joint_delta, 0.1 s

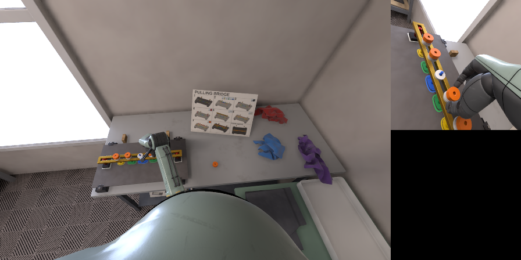R joints -32 10 98 14 -73 -23, 512 346 133, 1 0 -100, 57 82 0, 23, tips 19 27 148, 20 85 150, 8 52 89, -13 48 80. Torso joints 836. Base. Head 10 53. Camera 103 13 948, 60 10 -80, 17 -98 0

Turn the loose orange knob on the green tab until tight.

R533535454603445321501t500500500i500500500m500500500r500500499 B500500500 E499500
